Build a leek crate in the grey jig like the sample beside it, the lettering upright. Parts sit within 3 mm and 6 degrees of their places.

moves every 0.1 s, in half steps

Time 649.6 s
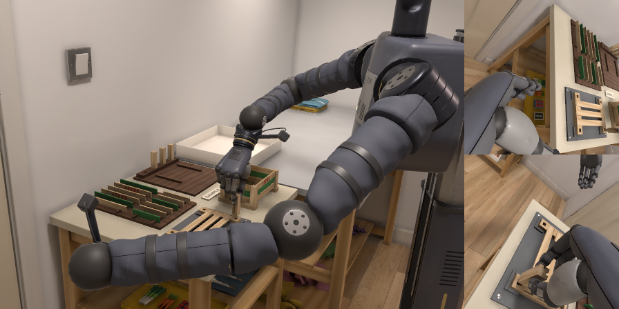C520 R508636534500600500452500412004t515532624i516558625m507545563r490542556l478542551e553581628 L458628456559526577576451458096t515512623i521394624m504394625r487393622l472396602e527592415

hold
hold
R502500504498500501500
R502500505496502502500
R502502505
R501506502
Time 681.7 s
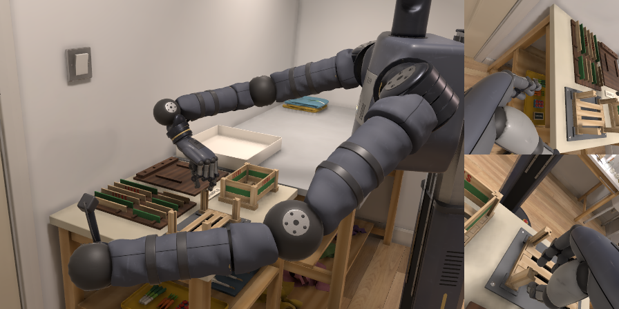C520 R486631547503600495589495454013t515527625i515567626m506543572r490540562l478540556e526576598 L458628456559526577576451458096t515512623i521394624m504394625r487393622l472396602e527592415

Rm500500502r500500502
Rm500500502r500500502
Rr500500502l501500502
Rr500500502
Rt500496500i500506501m500500504
Rt500484502i501517502m499504521l500500501
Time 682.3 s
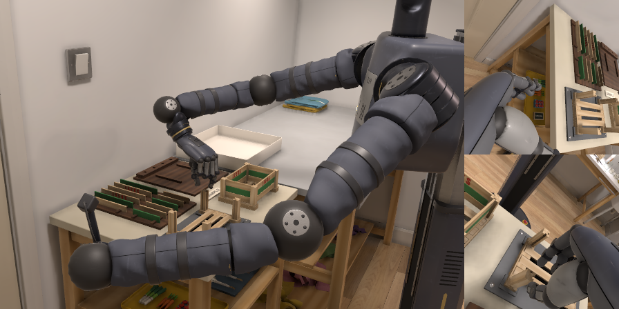C520 R486630547504600495589494454014t515526625i515568626m506543575r490540565l479540559e526576598 L458628456559526577576451458096t515512623i521394624m504394625r487393622l472396602e527592415

Rt500471500i504529500m498525542
Rt500467498i506531498m497554545
Rt500475496i506522496m500553528
Rt500487497i505511498m502539509
Rm503518500
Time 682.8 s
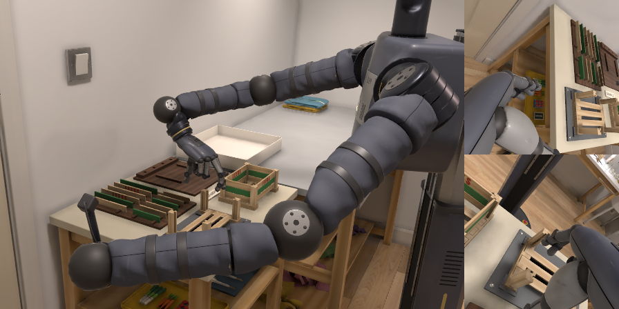C520 R486630547504600495589494454096t515489623i522605624m505598625r490540566l478539559e526576598 L458628456559526577576451458096t515512623i521394624m504394625r487393622l472396602e527592415

Ri502501500
hold
Rm500501500
R500498500
Re498500501 L500498500e503504492
Re496506502 Le504512489
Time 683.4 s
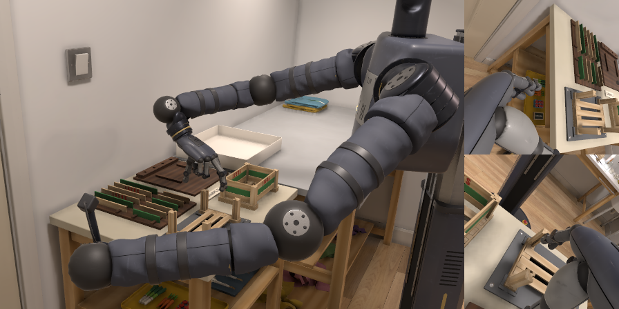C520 R486630547504600495589495454096t515488623i524606624m507607625r490540566l478539559e525576598 L458628456559526577576451458096t515512623i521394624m504394625r487393622l472396602e527592414

Re497514503 L500498500e506522489
Re497518503 Le506526489
Re498520505 Le505530487
Re497520503 Le505528487
Re497520503 L500500500e504526489
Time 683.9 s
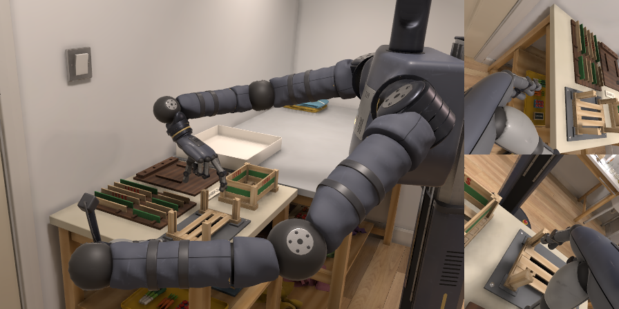C520 R486630547504600495589495454096t515488623i524606624m507607625r490540566l478539559e525581600 L458628456559526577576451458096t515512623i521394624m504394625r487393622l472396602e528599411

R500500500e498514501 Le503520492
Re498510501
hold
hold
hold
hold
